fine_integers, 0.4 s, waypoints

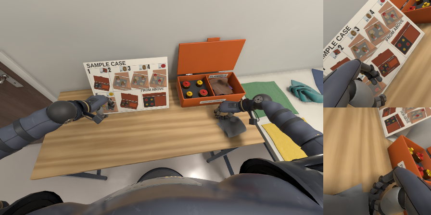R 412 -399 866, 0 0 -100, 50 87 0, 9, tips 15 33 125, 24 56 126, 7 58 125, -10 40 66, -21 39 60. L 455 201 1003, 8 -3 -100, -90 42 -8, 28, tips 15 -25 124, 23 -68 126, 6 -69 125, -10 -40 66, -22 -39 59. Base. Head -8 58. Camera 118 -9 1527, 52 -7 -85, -14 -99 0
41243,-39910,86610,-8116,-30341,7,916,1475,3268,12464,2363,5598,12586,651,5770,12546,-1002,4015,6586,-2144,3901,5959,45464,20139,100291,-16564,26122,-1093,2808,1526,-2528,12411,2347,-6817,12551,640,-6854,12538,-984,-3994,6604,-2173,-3947,5913,0,0,0,-1385,10132

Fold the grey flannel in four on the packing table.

41012,-40319,86504,-8123,-30333,-13,0,1474,4137,12472,2373,4644,12504,653,4918,12554,-1006,4025,6578,-2112,3905,5965,45487,20141,100285,-16566,26124,-1091,2827,1524,-2541,12411,2333,-6794,12493,605,-6849,12490,-988,-4080,6563,-2126,-3949,5865,8,-1,7,-1385,10122
